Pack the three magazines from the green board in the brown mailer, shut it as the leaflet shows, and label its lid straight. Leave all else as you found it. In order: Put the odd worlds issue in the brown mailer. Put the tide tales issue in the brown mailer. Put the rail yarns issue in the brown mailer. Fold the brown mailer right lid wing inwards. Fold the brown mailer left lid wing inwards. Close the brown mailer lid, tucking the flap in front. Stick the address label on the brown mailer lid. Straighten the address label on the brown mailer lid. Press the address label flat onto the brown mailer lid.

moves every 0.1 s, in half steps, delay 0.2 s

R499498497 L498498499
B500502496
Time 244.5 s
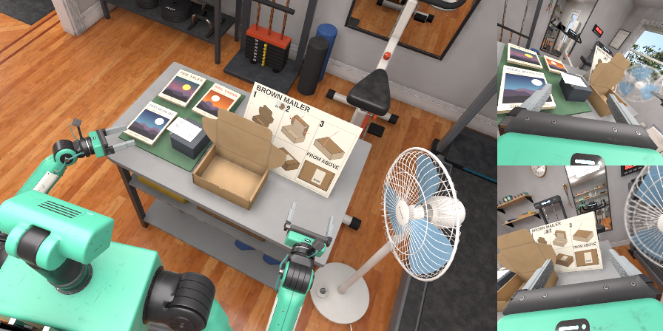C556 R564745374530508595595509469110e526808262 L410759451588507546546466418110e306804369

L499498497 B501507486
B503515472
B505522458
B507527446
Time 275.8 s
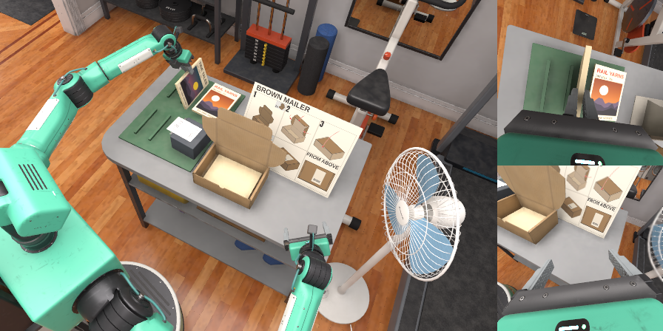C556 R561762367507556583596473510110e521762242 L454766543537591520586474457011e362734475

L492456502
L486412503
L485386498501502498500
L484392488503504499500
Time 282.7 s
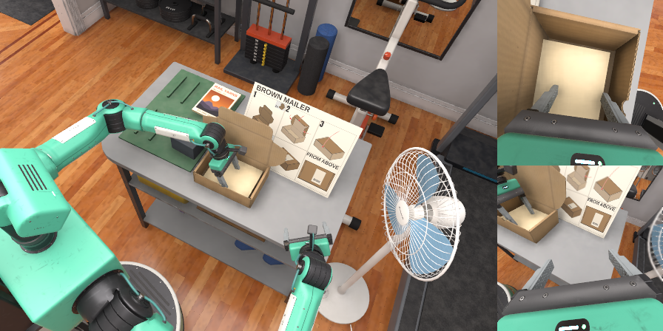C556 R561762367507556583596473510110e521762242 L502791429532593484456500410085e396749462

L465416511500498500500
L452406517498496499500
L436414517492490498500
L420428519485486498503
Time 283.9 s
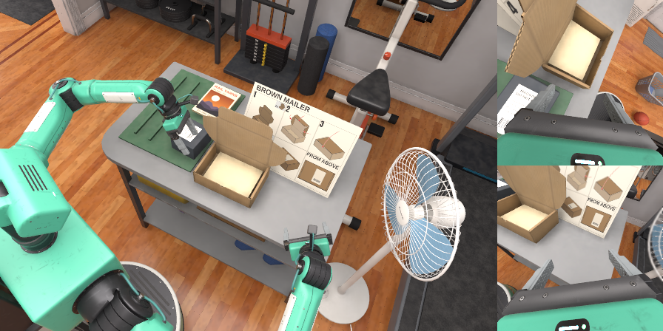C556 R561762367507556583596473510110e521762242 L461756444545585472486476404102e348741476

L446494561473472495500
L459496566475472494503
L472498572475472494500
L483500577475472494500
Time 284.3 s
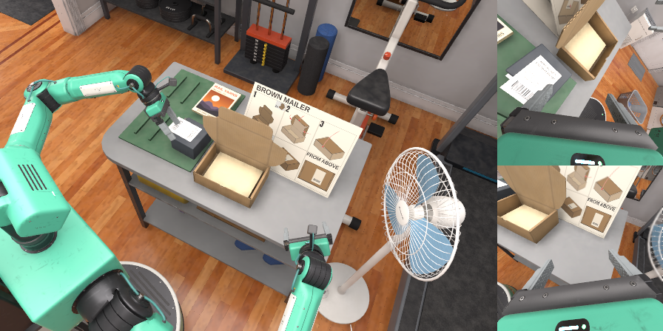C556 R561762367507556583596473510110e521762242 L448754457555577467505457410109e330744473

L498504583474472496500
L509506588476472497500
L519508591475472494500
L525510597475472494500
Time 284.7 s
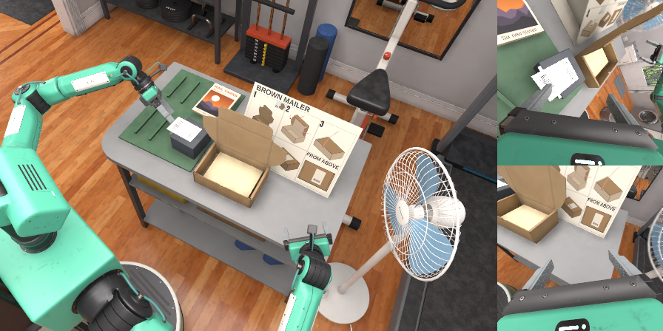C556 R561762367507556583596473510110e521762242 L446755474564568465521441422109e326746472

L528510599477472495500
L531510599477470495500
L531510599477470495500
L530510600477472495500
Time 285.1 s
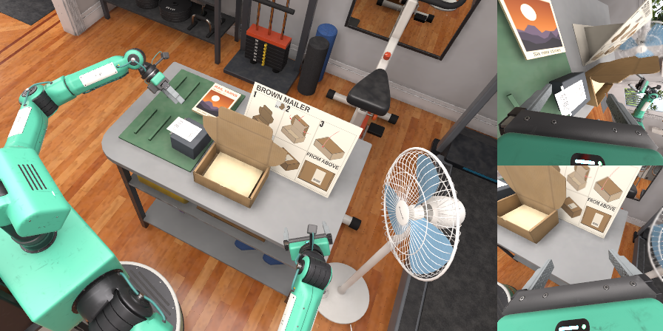C556 R561762367507556583596473510110e521762242 L452757495574559468533427440109e333749473

L531510599477472495500
L532512597477470495500
L533520588477470495500
L537532577475470494500
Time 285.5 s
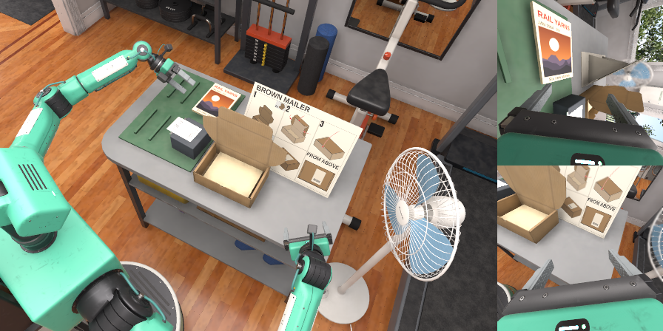C556 R561762367507556583596473510110e521762242 L459760518582551474540416463109e346750474

L542548558475470494500
L542556542480472495500
L527538521488482497500
hold
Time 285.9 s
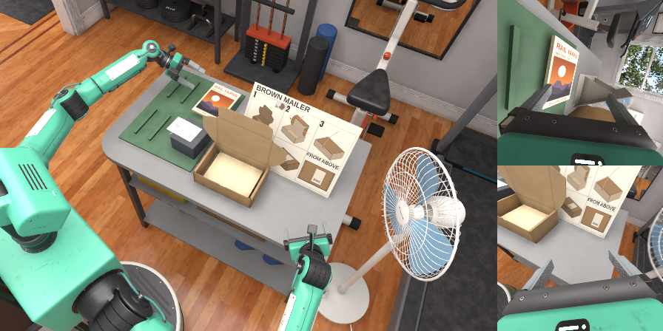C556 R561762367507556583596473510110e521762242 L467768533588544483542410488109e358754473

hold
hold
L503518495499500490500
L510536492498500480500
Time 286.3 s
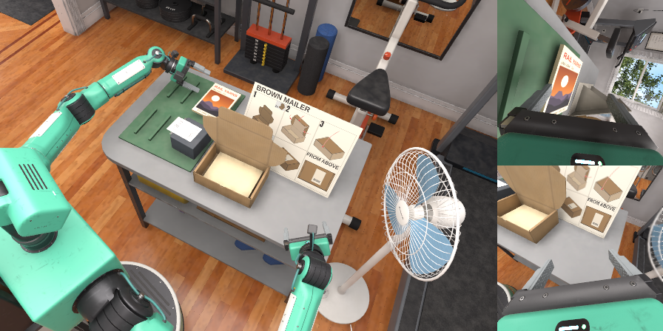C556 R561762367507556583596473510110e521762242 L469772535590542486542409494109e359755472

L510542492498500485500
L510528492500500493500
L512512488
L515504488
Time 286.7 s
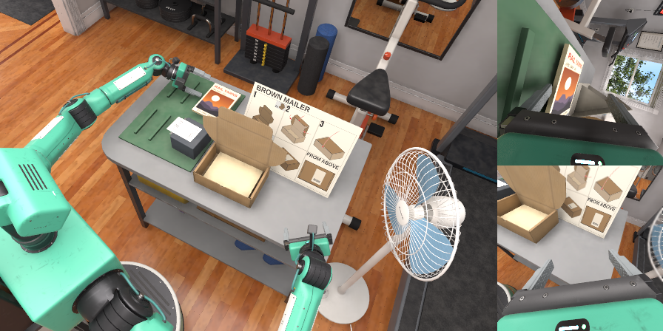C556 R561762367507556582596473510110e521762242 L471779534593533486533406495109e361762470

L516498489
L517494487502500501479
L514476485514502504500
L510456483527504510471
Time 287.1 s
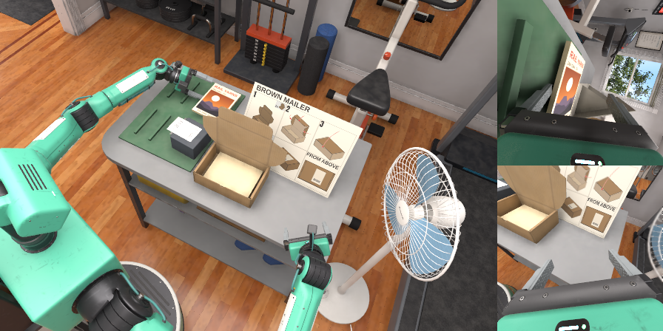C556 R561762367507556583596473510110e521762242 L475780532593533486533406495109e362762470

L513452482528504519500
L518460483525504527488
L521470485521502531500
L522476488520500533490
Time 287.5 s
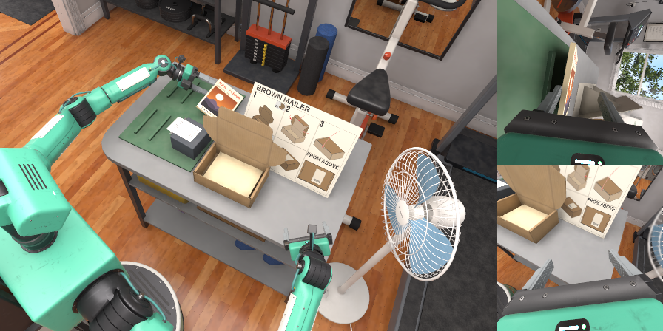C556 R561762367507556583596473510110e521762242 L478772528589545491542412478063e361754472

L523478486520500533500
L524478484518500532492
L524480484518500532500
L527482483519500535494
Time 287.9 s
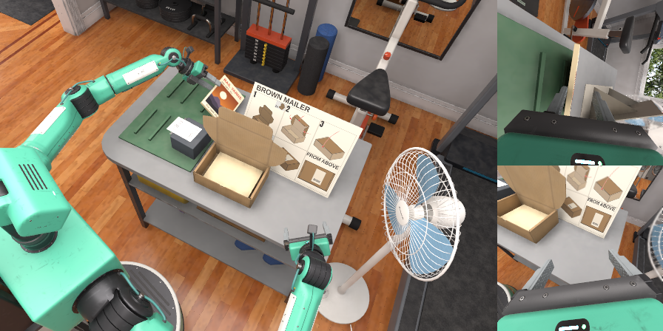C556 R561762367507556583596473510110e521762242 L483768526577564497560427467051e366744473

L527486483519500535500
L528486482520500533495
L528488482520500533500
L527490483518500532500
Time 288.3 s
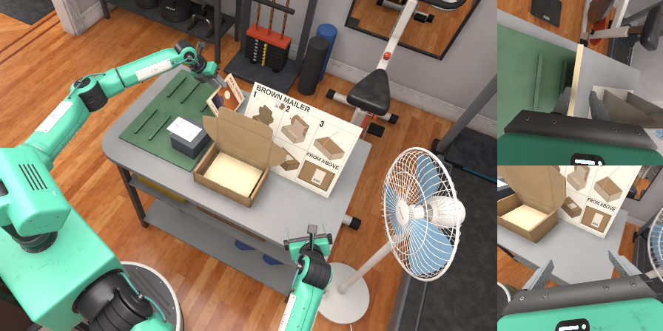C556 R561762367507556583596473510110e521762242 L489765523559581507575449459037e378733472

L520502491511500521500
L513514498505500510488
L501516506
L493506503503500502480
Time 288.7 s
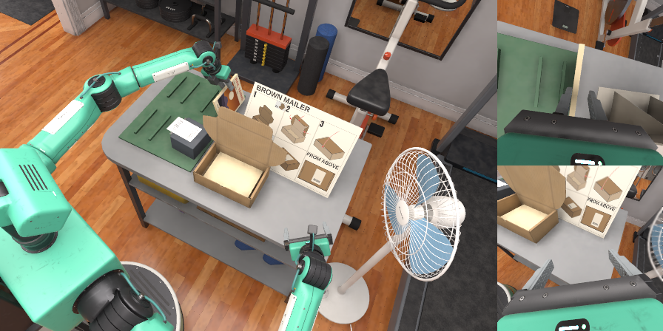C556 R561762367507556583596473510110e521762242 L496764520540590517584471454032e392726466

L489500503
L489500503
L492500502500500500500
hold
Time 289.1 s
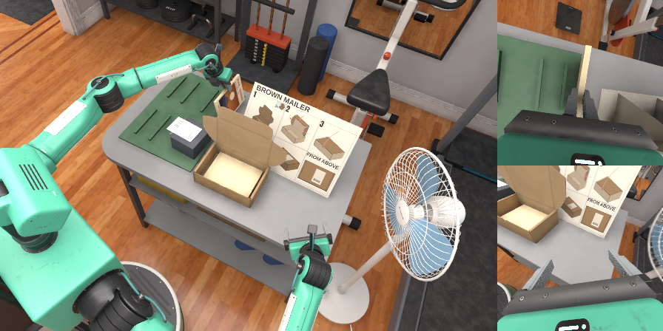C556 R561762367507556583596473510110e521762242 L496766521538591518585474454011e394726465

hold
hold
L466466514
L437434530
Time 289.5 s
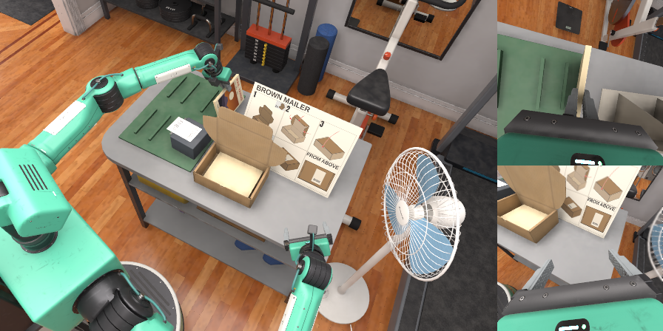C556 R561762367507556583596473510110e521762242 L495766521538591518585474454011e393726466

L424414536
L425416531
L424418524500502500500
L425426511502506501500
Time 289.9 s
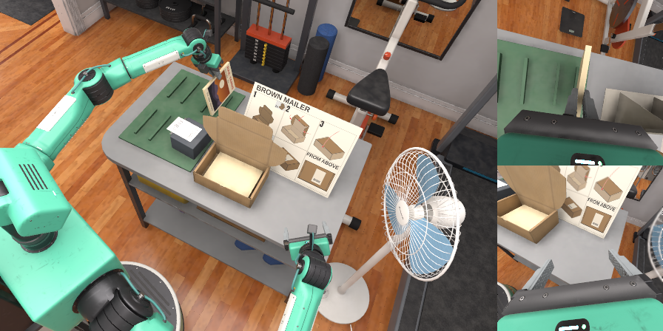C556 R561762367507556583596473510110e521762242 L481751528538591519585474453011e382719470

L425446477506516501500e416480519
L426466441508526502500
L429484417510530504500
L438494406511532505500
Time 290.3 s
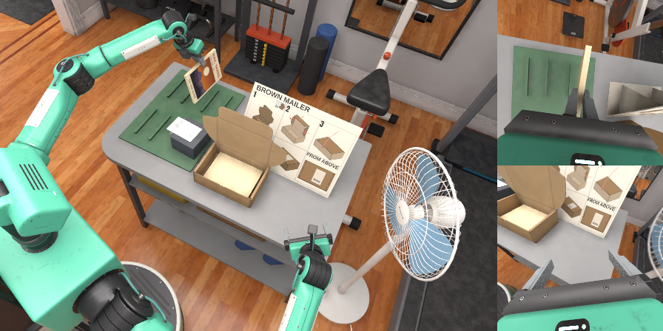C556 R561762367507556583596473510110e521762242 L465739523539590518579477443011e363715474

L442500403511534505500
L443500402510534504500
L443500402510534504500
L443498402511534505500
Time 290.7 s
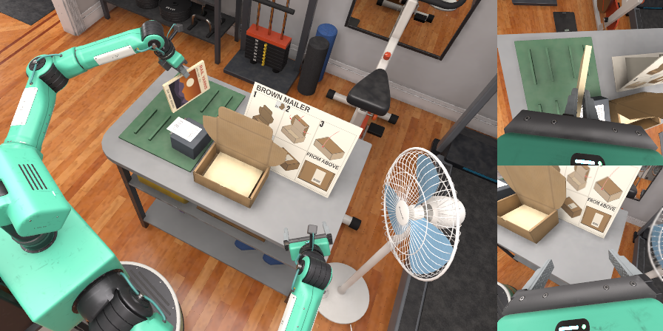C556 R561762367507556583596473510110e521762242 L452739503541590517564486424011e343717475

L446500401510534506500
L452500402510536506500e453496492
L464500403511536505500
L477500404511536505500
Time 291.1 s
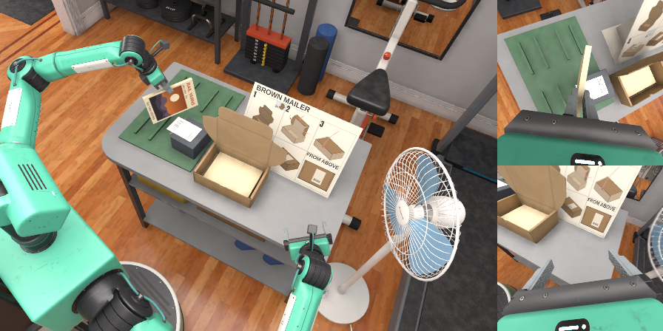C556 R561762367507556583596473510110e521762242 L441739482541590515543496410011e330718474

L500502408511536505500
L520502414512536503500
L545504419512536503500
L565504425511536505500
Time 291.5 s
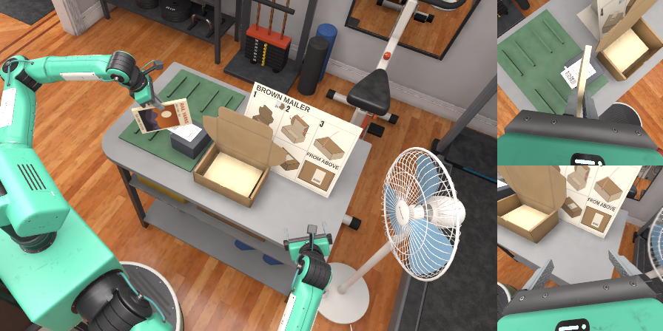C556 R561762367507556583596473510110e521762242 L439739465542590513521504402011e329717474

L582504435511532505500e597482506
L593506447510528504500
L600504456509526501500
L602506464509524501500
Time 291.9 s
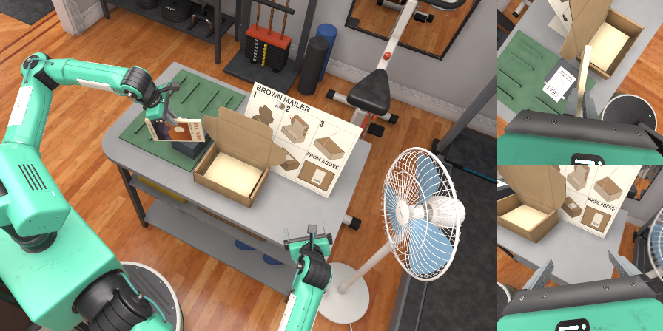C556 R561762367507556583596473510110e521762242 L457741449542590510493514401011e351713475

L603506467509522501500
L603504467509522501500
L604504465509524501500
L601504466509524501500e602492464
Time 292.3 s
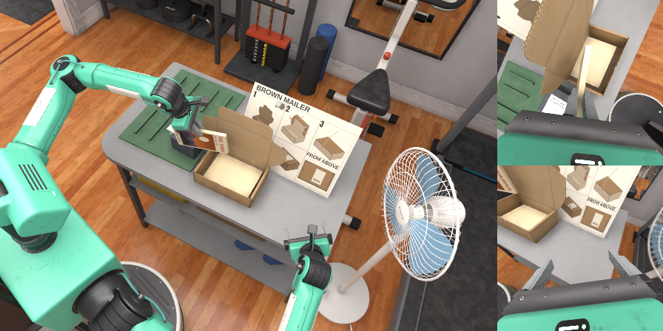C556 R561762367507556583596473510110e521762242 L480743441542591508476520405011e374713471

L600506467509522501500
L594504469509520501500
L558502482504512500500
L519498495
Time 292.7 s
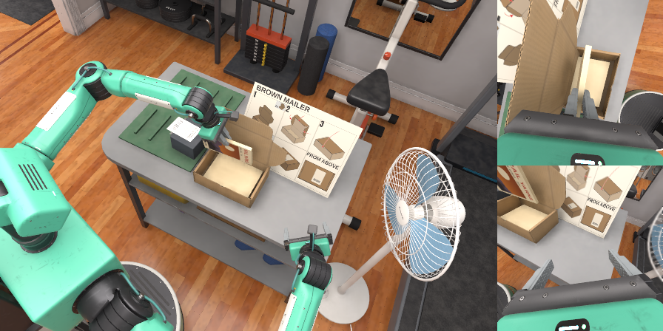C556 R561762367507556583596473510110e521762242 L500744435541591507461524411011e390711465

hold
L493496503501500498500
L497502501
L497526501510500495500
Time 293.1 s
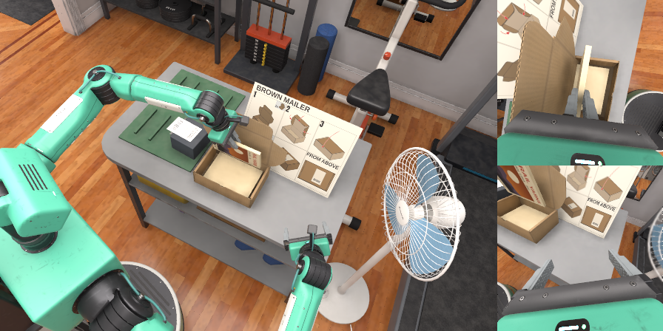C556 R561762367507556583596473510110e521762242 L505744434542591507458526413011e397711462

L498554503519502488500
L498562503521502485500
L496558502517502487500
L496544502512502491500
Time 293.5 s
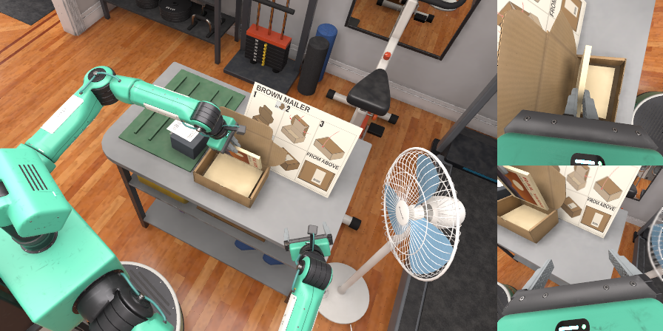C556 R561762367507556583596473510110e521762242 L505754434548586516459538417011e395715463

L496532502509500496500
L499522502507500497500
L498518499504500498500
L490518489504500498500
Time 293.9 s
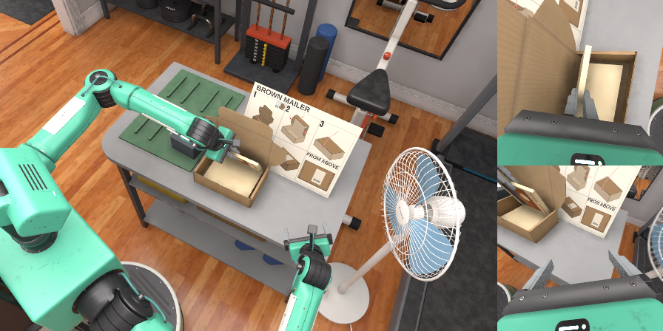C556 R561762367507556583596473510110e521762242 L505762435552583523461546421011e395719464

L485518479507500497510
L482526472504500498509
L483534471501500498508
L484536476
